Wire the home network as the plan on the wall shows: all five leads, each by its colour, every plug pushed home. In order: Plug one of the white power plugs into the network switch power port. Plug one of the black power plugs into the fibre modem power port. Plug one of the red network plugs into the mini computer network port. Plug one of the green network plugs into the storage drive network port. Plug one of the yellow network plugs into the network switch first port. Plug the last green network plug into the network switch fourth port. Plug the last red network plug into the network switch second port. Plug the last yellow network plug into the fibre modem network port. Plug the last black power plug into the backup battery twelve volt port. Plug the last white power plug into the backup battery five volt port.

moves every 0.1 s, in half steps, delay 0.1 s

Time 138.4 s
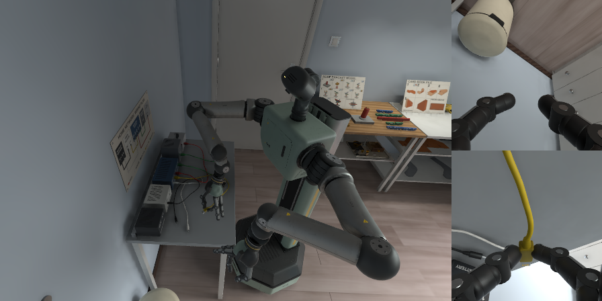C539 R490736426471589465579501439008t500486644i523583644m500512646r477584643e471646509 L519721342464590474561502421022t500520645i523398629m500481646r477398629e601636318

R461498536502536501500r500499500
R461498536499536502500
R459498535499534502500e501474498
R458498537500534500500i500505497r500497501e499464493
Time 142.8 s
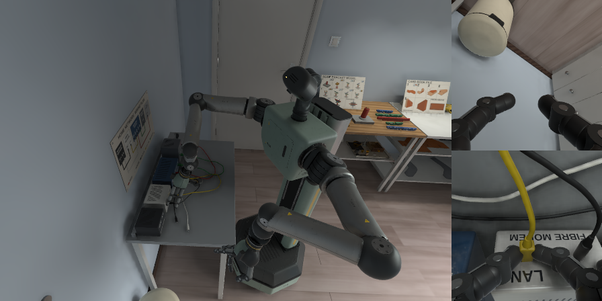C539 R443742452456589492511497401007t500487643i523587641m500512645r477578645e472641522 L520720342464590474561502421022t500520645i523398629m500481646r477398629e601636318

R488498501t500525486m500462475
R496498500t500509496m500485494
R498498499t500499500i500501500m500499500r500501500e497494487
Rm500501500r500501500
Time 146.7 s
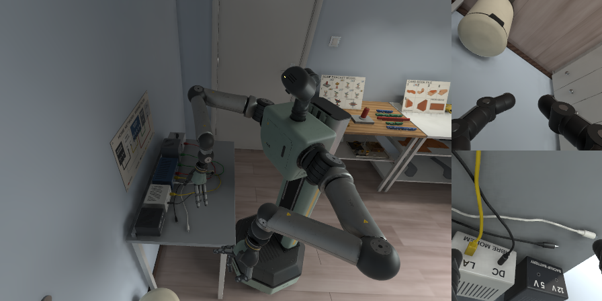C539 R470728441471594482560503420126t500426646i523603629m500572647r477603629e473629518 L519721341464590475561502421022t500520645i523398629m500481646r477398629e601636318

R486504479505466494500t500510499m500490499
R488502480507466495500t500509499m500490499
R489502481507466495500t500508499m500490499
R489504483505466494500t500507500m500490500
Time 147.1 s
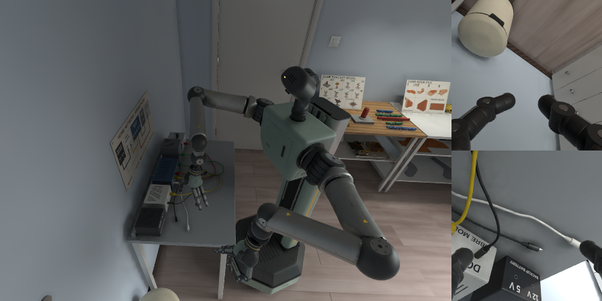C539 R467729436480596481578504438103t500438645i523603629m500558646r477603629e472630517 L519721342464590474561502421022t500520645i523398629m500481646r477398629e601636318

R488504485505466494500t500506500m500489500e500494482
R490504484505466494500t500507500m500489499
R489502483507466495500t500508499m500494500
R489502483507468495500t500508499m500496499
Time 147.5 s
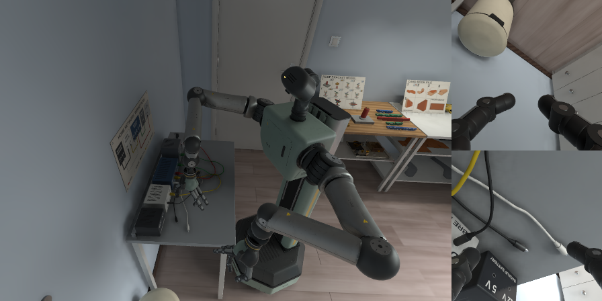C539 R464730432489598482592502460083t500445645i523603629m500546646r477603629e472629514 L519721341464590474561502421022t500520645i523398629m500481646r477398629e601636318

R489504483505466494500t500509499
R490504484505466494500t500500501m500492499
R489506486507466495500t500513500i500497502m500475495r500497502
R490506484507466495500t500500501i500500499m500501500r500500499
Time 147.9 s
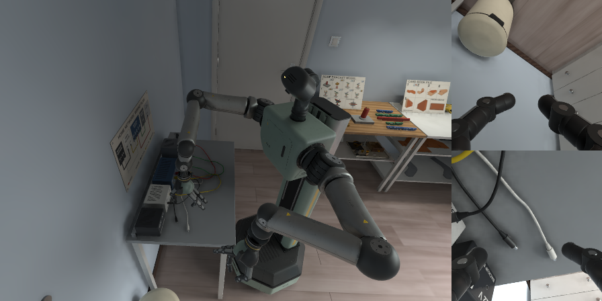C539 R462731428498599485599500484071t500451645i523603629m500539645r477602629e473629507 L519721341464590474561502421022t500520645i523398629m500481646r477398629e601636318

R490508484505466494500t500502499i500501499r500501499
R490510484505466494500t500499498
R490514484507466495500
R491518486507466495500
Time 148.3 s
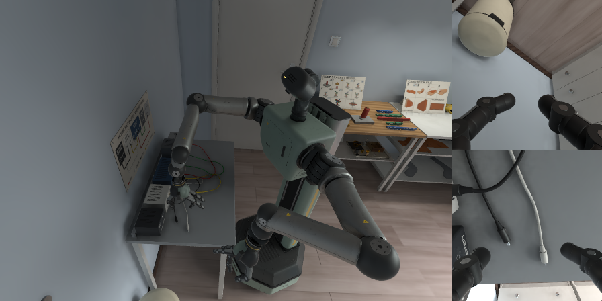C539 R460734423506599491599495510069t500455644i523603629m500542645r477603629e474629498 L519721341464590474561502421022t500520645i523398629m500481646r477398629e601636318

R494522490505468494500
R496528495505474496500
R498532499504482497500
R502530501503490499500
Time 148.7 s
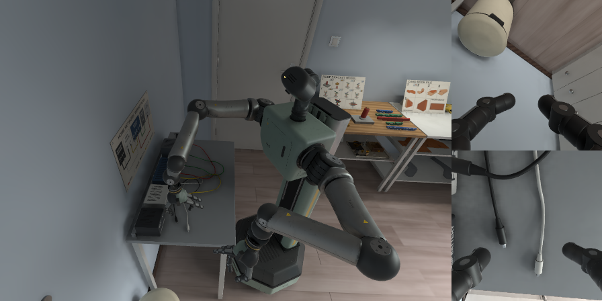C539 R459740421511599497594490531070t500455643i523603629m500543645r477603629e476632487 L519721341464590475561502421022t500520645i523398629m500481646r477398629e601636318

R503524504
R501512503
hold
hold
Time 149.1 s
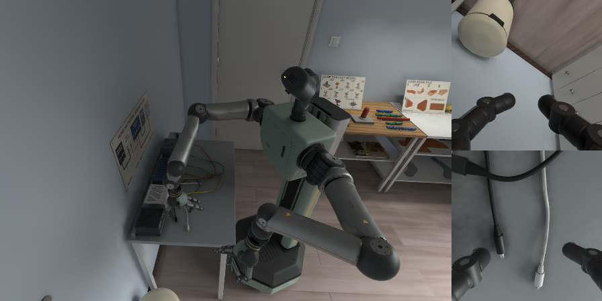C539 R459744421512599499594490534070t500455643i523603629m500543645r477603629e477635484 L519721341464590475561502421022t500520645i523398629m500481646r477398629e601636318

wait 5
R499508506
R499518511
R504520509
R512516508e501504498
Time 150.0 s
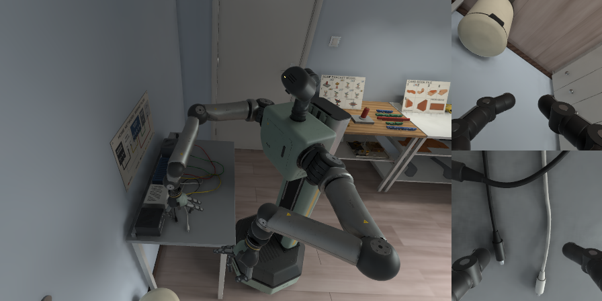C539 R458747422512599499594490534070t500455643i523603629m500543645r477603629e476637485 L519721341464590475561502421022t500520645i523398629m500481646r477398629e601636318

R522508509 Le497492501
R527500509
R527498509
R520500510
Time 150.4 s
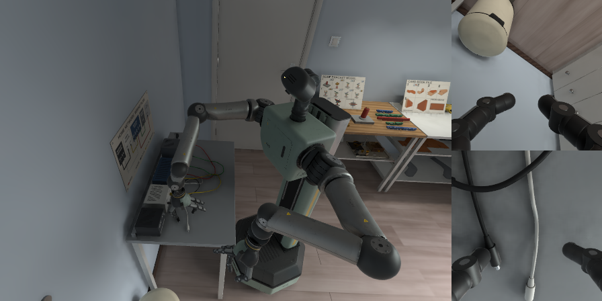C539 R463748424511599498594490534070t500455643i523603629m500543645r477603629e476636486 L519721341464590475561502421022t500520645i523398629m500481646r477398629e601635318

R511498505500498500500
R503496504501496498500t500503498m500499498
R497494501501496498500t500506493m500495493
R494492499500496500500t500509489m500492489
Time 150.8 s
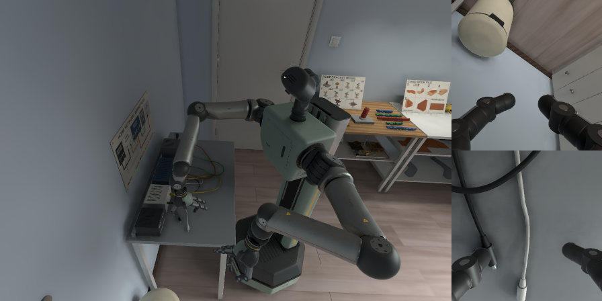C539 R464748425512599499593490535068t500456642i523603629m500542644r477603629e476635487 L519721341464590475561502421022t500520645i523398629m500481646r477398629e601635318

R492494498500494500500t500510488m500490488
R490496497500492500500t500509491m500490492
R490498497500492500500t500507495m500490496
R491498495500492500500m500491499
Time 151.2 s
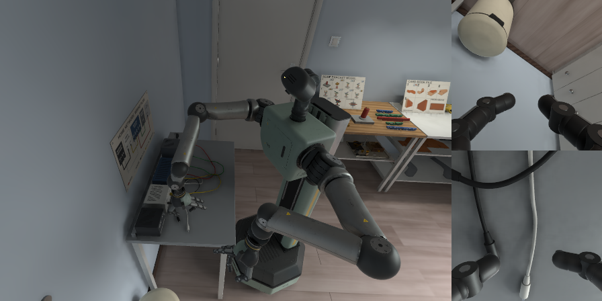C539 R462747424512599500591489540043t500468630i523603629m500529631r477603629e476635486 L519721341464590475561502421022t500520645i523398629m500481646r477398629e601635318

R491498495500494500500t500503500m500495500
R492500498499494502500t500503501m500495500
R494500499499494502500t500505502
R494500499500496500500t500504500m500497498
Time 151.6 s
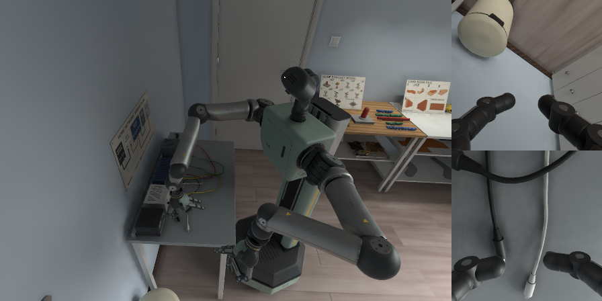C539 R460747422511599500589490544031t500472628i523603629m500521631r477603629e477635483 L519721341464590475561502421022t500520645i523398629m500481646r477398629e601635318

R494498499498496499500t500510496i500496503m500487493r500496504
R494498499500496500500t500502500i500499500m500500501r500500501e498514495
R496498500500496500500t500501500m500499501e501518494 Le498504499
R497500501t500499502i500503498m500506503e500512496
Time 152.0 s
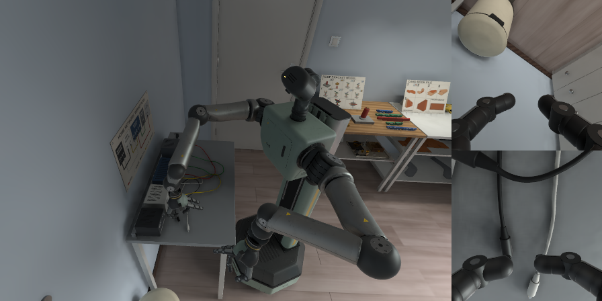C539 R459747421512599500588490547019t500479628i523600631m500515629r477602630e477636482 L519720341464590474561502421022t500520645i523398629m500481646r477398629e601635318

R498500499500498500500t500500501i500501500r500501499e502510492
R496498498i500501500
hold
Rr500502498
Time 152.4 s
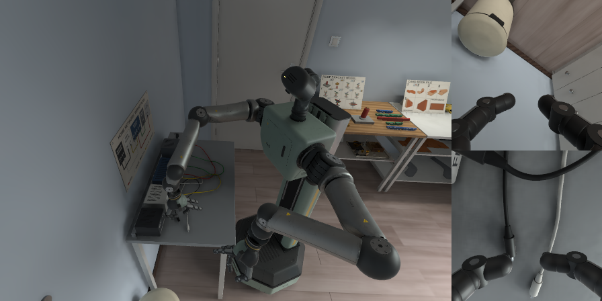C539 R458747421512599500587489548024t500478629i523603629m500519630r477601631e477638481 L519721341464590475561502421022t500520645i523398629m500481646r477398629e601636318

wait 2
R496504503t500502500m500499500r500502498
R493512501t500506498i500499501m500492497r500499500
R492516498500502500500t500502499i500501499m500498499r500502498
R492516498t500505498i500499501m500492497r500501499
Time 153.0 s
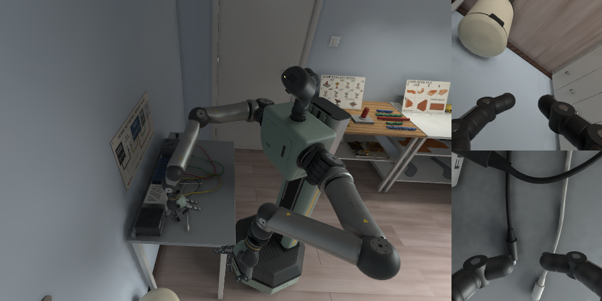C539 R457749421512599501587489548020t500480629i523602630m500518630r477600632e478639480 L519721341464590475561502421022t500520645i523398629m500481646r477398629e601636318

R494516499t500499501i500501499m500503502r500504496
R497516501
R499516502499502502500r500503498
R501514503i500502498
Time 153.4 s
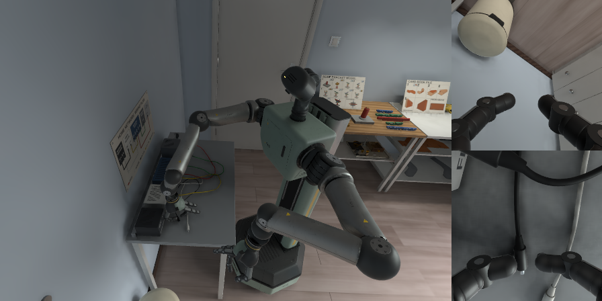C539 R455753420512599501587489547017t500482628i523601631m500516630r477598633e479643478 L519721341464590475561502421022t500520645i523398629m500481646r477398629e601636318

Rr500504496
hold
hold
R499496502500492500500
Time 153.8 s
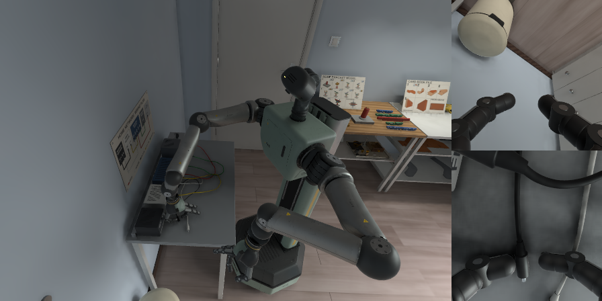C539 R455755420511599500588490547020t500481629i523601631m500518631r477601630e479644478 L519721341464590475561502421022t500520645i523398629m500481646r477398629e601636318

R496494503500484500500
R497498501500484500500e507514490
R500504500500488500500
hold
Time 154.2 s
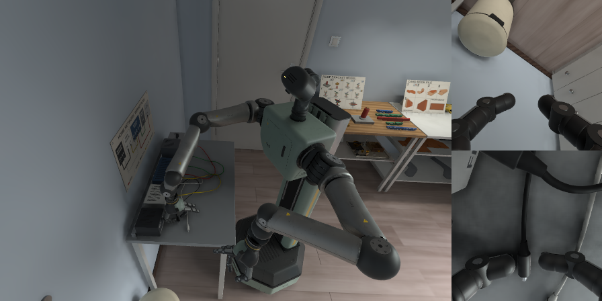C539 R454754420511599501584490554020t500480629i523601631m500518631r477602629e479644477 L519721341464590475561502421022t500520645i523398629m500481646r477398629e601636318

hold
R503500504t500499501
hold
Rt500501501i500502498m500498500
Rt500504501m500495500
R501498503
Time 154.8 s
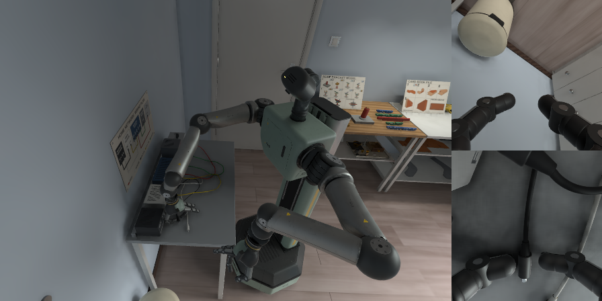C539 R454755420511599501582490556019t500481628i523601631m500518631r477602629e479645477 L519721341464590475561502421022t500520645i523398629m500481646r477398629e601636318

Rt500504500m500495500
Rt500503500m500495500
R503500504t500503500m500495500
Rt500499500m500499500
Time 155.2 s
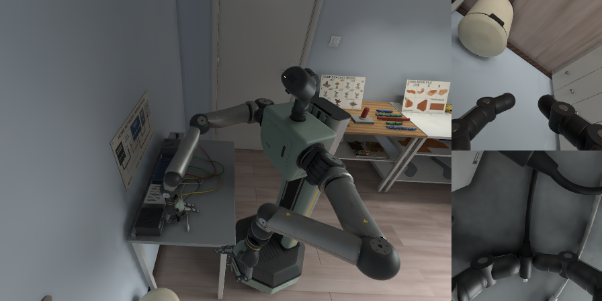C539 R454755420511599501582490556009t500485629i523600631m500512631r477602629e479645477 L519721341464590475561502421022t500520645i523398629m500481646r477398629e601636318

Rt500506496i500501499m500488493r500497503
R501498503t500514490i500498502m500477482r500495504
R503484504498504499500t500519486i500495504m500471475r500494505
R505468503498510499500i500493505m500473477r500494505
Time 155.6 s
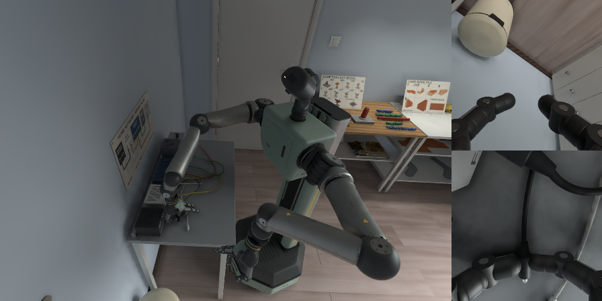C539 R454755420511599502582490556005t500486628i523599632m500509629r477600631e479645477 L519721341464590475561502421022t500520645i523398629m500481646r477398629e601636318

R505464503497522496500t500520487i500493505m500471476r500494505
R505472503496532494500i500493505r500493505
R503478504496536491500i500493504r500493504
R503480504496536491500i500494504m500470475r500493504
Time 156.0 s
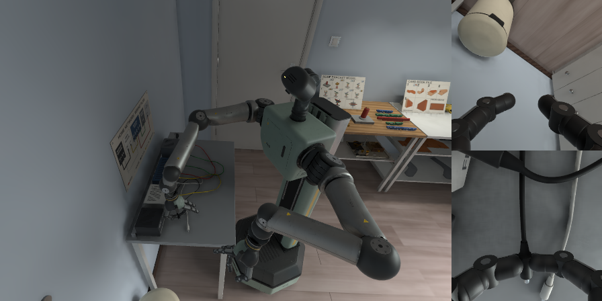C539 R455748420514599498590488543004t500488628i523591638m500509630r477593637e477642481 L519721341464590475561502421022t500520645i523398629m500481646r477398629e601636318

R504480502495534493500i500496502r500493504
R505480503496534494500i500496502r500493504
R504480502497536492500m500470474r500493504
R504482497496536491500i500496502r500493503
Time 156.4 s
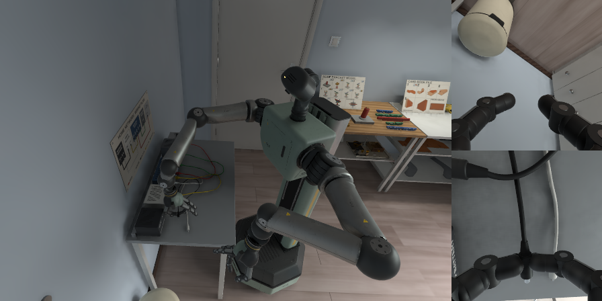C539 R456744420518598491597484518004t500488628i523584642m500509630r477584642e475643488 L519721341464590475561502421022t500520645i523398629m500481646r477398629e601636318

R504484497495536493500
R505486496495536493500
R504486493495536493500i500498501
R504488493496536494500
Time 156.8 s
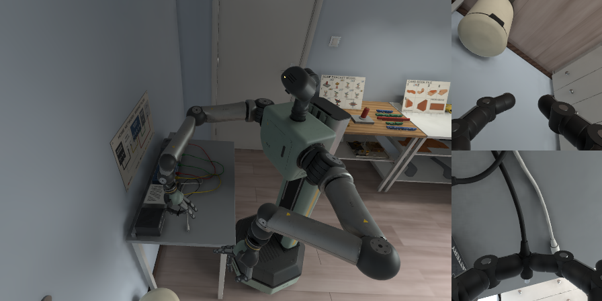C539 R456741418520597483597478492004t500488628i523581644m500509630r477577645e473645494 L519721341464590475561502421022t500520645i523398629m500481646r477398629e601636318

R505490491496534494500
R504492488495536493500
R504494488495536493500
R503494490495534493500
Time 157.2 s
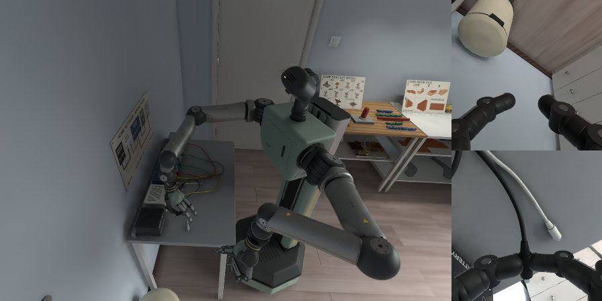C539 R457739415519595475590473467004t500488628i523580645m500509630r477577645e472648499 L519721341464590475561502421022t500520645i523398629m500481646r477398629e601636318

R504494488495536493500
R502496487495536493500
R503498486496536491500
R504498488497534492500e500512504
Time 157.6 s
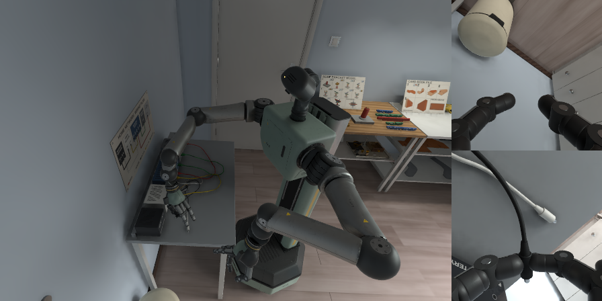C539 R457738412517593467577467445004t500488628i523580645m500509630r477577645e472652503 L519721341464590475561502421022t500520645i523398629m500481646r477398629e601636318

R502498487496536494500e499508506
R502498487496536495500e500514509
R502500487495536493500
R500500487495534493500
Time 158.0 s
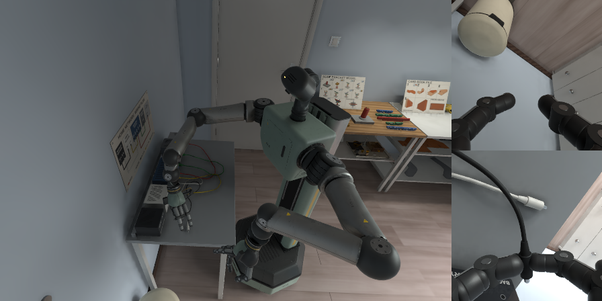C539 R458738409512592462557462427004t500488628i523580645m500509630r477577645e472654506 L519721341464590475561502421022t500520645i523398629m500481646r477398629e601636318

R496502487495534493500
R496504487496536494500
R495506488496536494500
R492508489496536494500
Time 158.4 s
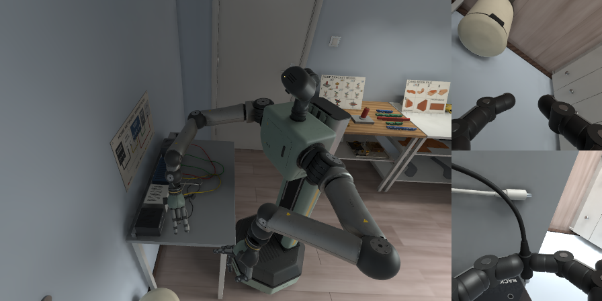C539 R457739405506590457534457416004t500488628i523580645m500509630r477577645e472659507 L519721341464590475561502421022t500520645i523398629m500481646r477398629e601636318

R488510492495536493500
R488512494494534495500
R481516497497524496500
R476520499499516497500
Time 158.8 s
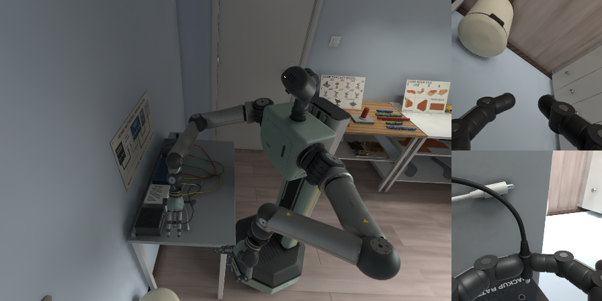C539 R454741402499588453509453412004t500488628i523580645m500509630r477577645e473664508 L519721341464590475561502421022t500520645i523398629m500481646r477398629e601636318

R476520499498508499500
R479516501
R490508502
hold
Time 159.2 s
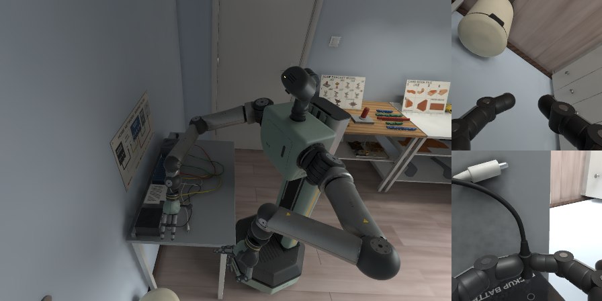C539 R449746401497588453501453412004t500488628i523580645m500509630r477577645e474666505 L519721341464590475561502421022t500520645i523398629m500481646r477398629e601636318

hold
hold
R493496501
R487496498500502500500
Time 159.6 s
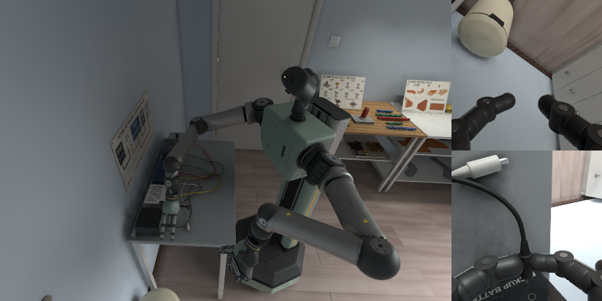C539 R449746401497588453501453412004t500488628i523580645m500509630r477577645e474666505 L519721341464590475561502421022t500520645i523398629m500481646r477398629e601636318

R487496498
R487498498501502503500
R486498502501502503500
R487498503
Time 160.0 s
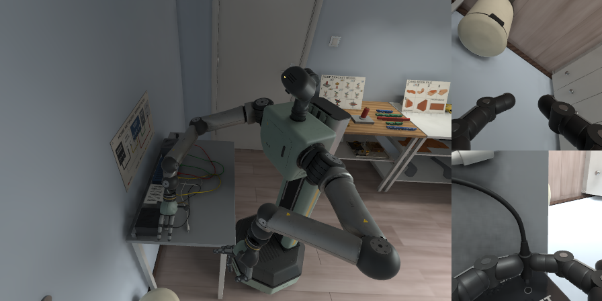C539 R446746400496588453501453412004t500488628i523580645m500509630r477577645e474666503 L519721341464590475561502421022t500520645i523398629m500481646r477398629e601636318

R487496503
R487498503500502500500
hold
hold
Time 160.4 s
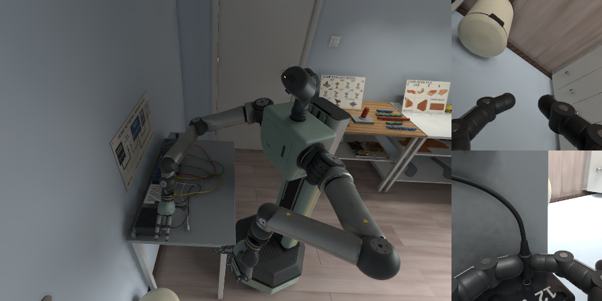C539 R443746400495588453500453412004t500488628i523580645m500509630r477577645e474665502 L519721341464590474561502421022t500520645i523398629m500481646r477398629e601636318

hold
R489498503
R485496503
R480496503
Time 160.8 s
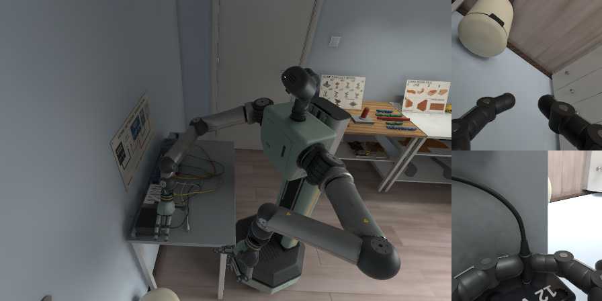C539 R443746400495588454500453411004t500488628i523580645m500509630r477577645e474665502 L519721341464590474561502421022t500520645i523398629m500481646r477398629e601636318

R476496503
R470496505
R468496506
R476498503
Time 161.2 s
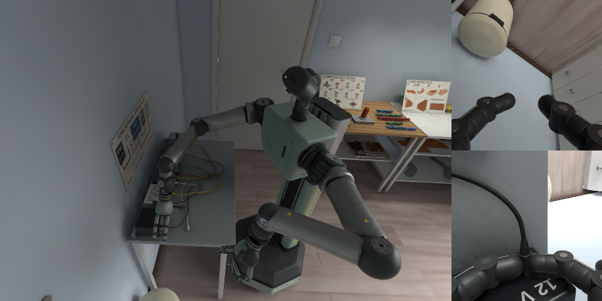C539 R441746400496588454500454411004t500488628i523580645m500509630r477577645e475665500 L520720342464590474561502421022t500520645i523398629m500481646r477398629e601636318

hold
hold
R483498502
R489498503t500515490i500499500m500476482
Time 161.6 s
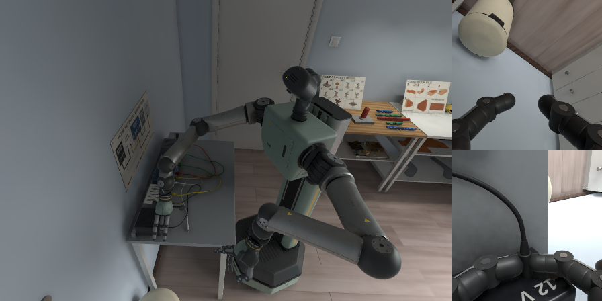C539 R441746400496588454500454411004t500488628i523580645m500509630r477577645e475665500 L520720342464590474561502421022t500520645i523398629m500481646r477398629e601636318

R495498502t500505497m500490495
R497498501t500499500i500501500m500499500
Ri500501500m500501500
R496500503
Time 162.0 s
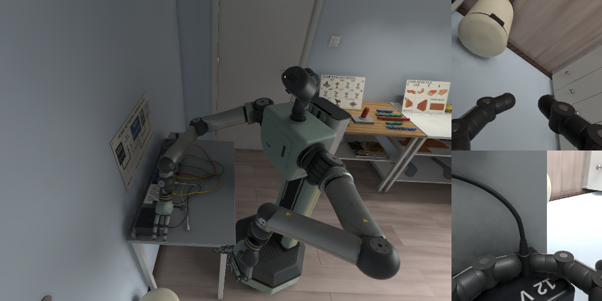C539 R441746400495588453500453412006t500486628i523580645m500510631r477577645e474665501 L519721342464590475561502421022t500520645i523398629m500481646r477398629e601636318

Rt500499500
R503496504t500497500i500501499m500502500r500502499
R512482506500498500500t500493501i500508495m500508500r500509495e496486507
R524466510501496498500t500491501i500513492m500510500r500514493
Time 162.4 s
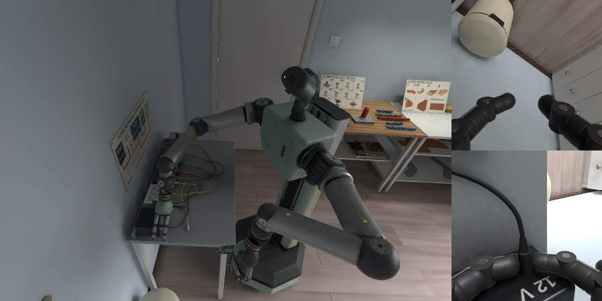C539 R441745401495588453500453412010t500484628i523580644m500512631r477578644e474665501 L519721341464590475561502421022t500520645i523398629m500481646r477398629e601636318

R529462510502488501500t500495501i500515490m500507500r500518490
R529470508503476504500t500499500i500514490m500503500
R525482508504468505500r500510492
R521488507506464505500t500500501i500506495r500506495
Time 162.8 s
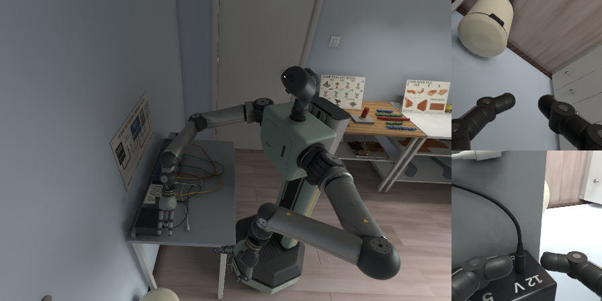C539 R446739402499589455512455411024t500478629i523597633m500520631r477597634e473661504 L519721341464590474561502421022t500520645i523398629m500481646r477398629e601636318

R522492505505464507500t500500501i500504497
R520494506505464507500
R520494506505464507500r500502498
R519496503505464507500
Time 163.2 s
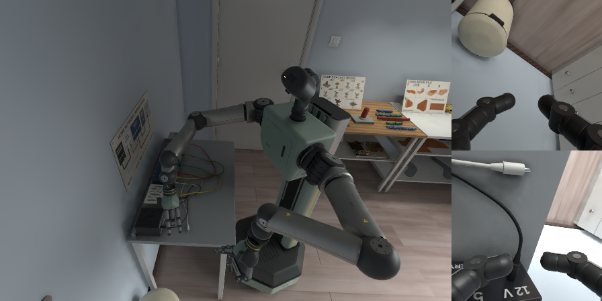C539 R451737404506591459538460417024t500479629i523603629m500520631r477602630e473657502 L519721341464590475561502421022t500520645i523398629m500481646r477398629e601636318

R519498503506464505500r500501499
R518498505506462505500r500503497
R519498503505462507500r500503497
R518498505505464507500
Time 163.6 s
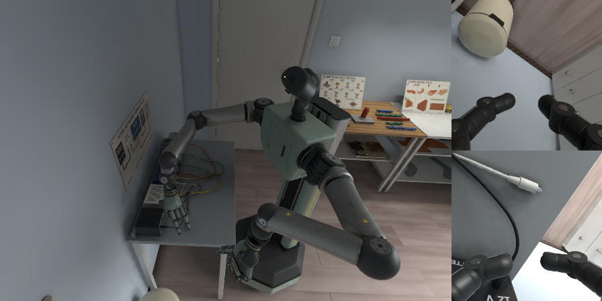C539 R455737404512593465562465429023t500479629i523602629m500520631r477601631e473653498 L519721341464590475561502421022t500520645i523398629m500481646r477398629e601636318

R518500505505464507500r500503497
R519500503505464507500e503478468
R519500503505464507500
R517498502505464507500
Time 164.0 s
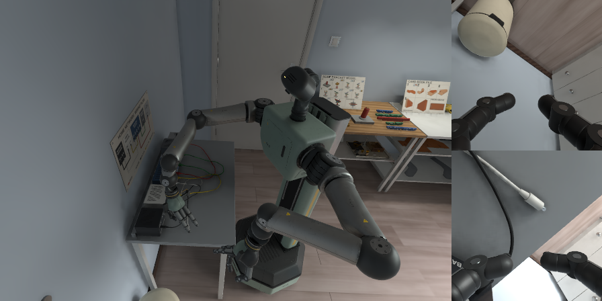C539 R458738405515595472580472448023t500479629i523602629m500520631r477600631e474649493 L519721341464590474561502421022t500520645i523398629m500481646r477398629e601636318

R519500503506464505500
R519502503506462505500
R518504505505462507500
R519502503505464507500
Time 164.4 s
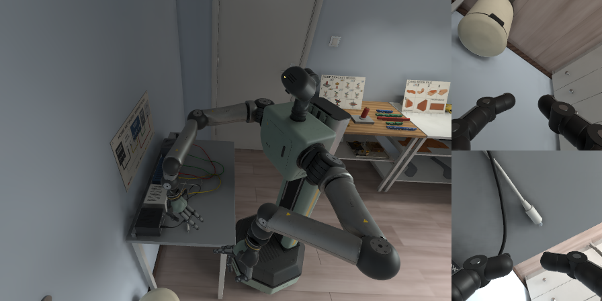C539 R462739405517597481593478471023t500479629i523602629m500520631r477600631e475646487 L519721341464590474561502421022t500520645i523398629m500481646r477398629e601636318

R519502503505464507500
R519506503505464507500
R519508503505464507500
R516510504505464507500
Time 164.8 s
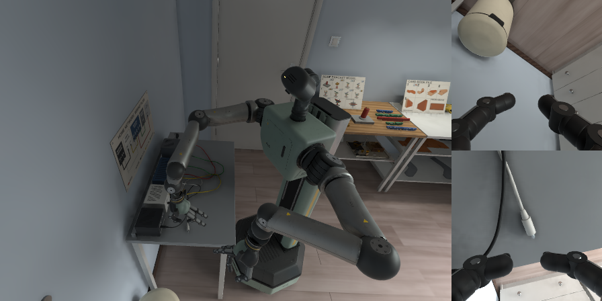C539 R466740406516598489599484497023t500479629i523602629m500520631r477600631e477643482 L519721341464590474561502421022t500520645i523398629m500481646r477398629e601636318

R514514503505464507500
R514518503505464507500
R510524503504470506500
R504528502503476504500
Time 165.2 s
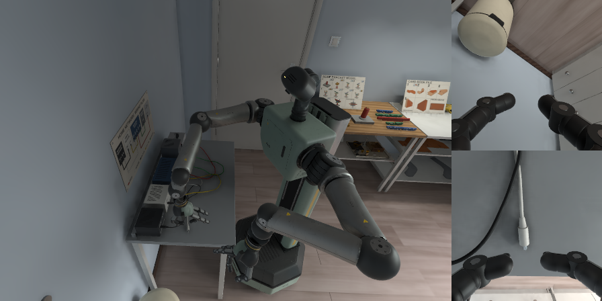C539 R468744406513599496597488523023t500479629i523602629m500520631r477600631e480642476 L519721341464590475561502421022t500520645i523398629m500481646r477398629e601636318

R501530503503488504500
R503526504501496503500
R503514504
hold
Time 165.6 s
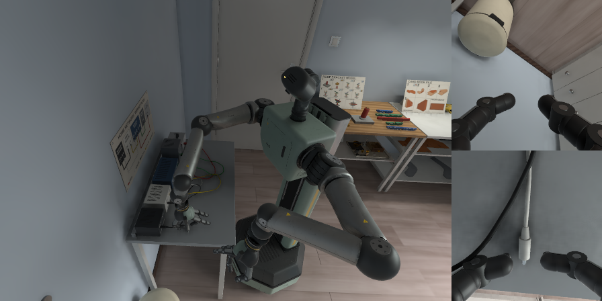C539 R468750407511599499595490531023t500479629i523602629m500520631r477600631e481645473 L519721341464590475561502421022t500520645i523398629m500481646r477398629e601636318

hold
hold
R503506504500498500500t500501499m500498499r500502498
R504512506t500505498i500497503m500493497r500500499
R504516505499496497500t500502499i500499500m500498499r500502498
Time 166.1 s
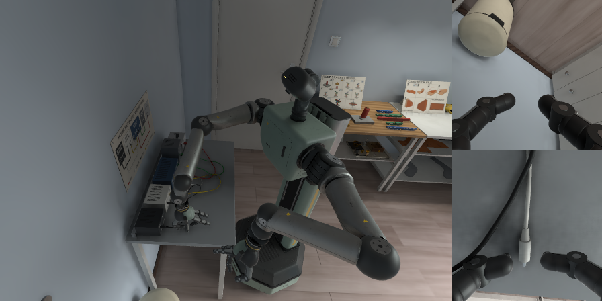C539 R469751407511599498594490531023t500479629i523602629m500519630r477600631e481645473 L519721341464590475561502421022t500520645i523398629m500481646r477398629e601636318

R503516504t500505498i500498502m500493497r500501499
R501514503t500499501i500502498m500503502r500504496
R501510503m500503502
hold
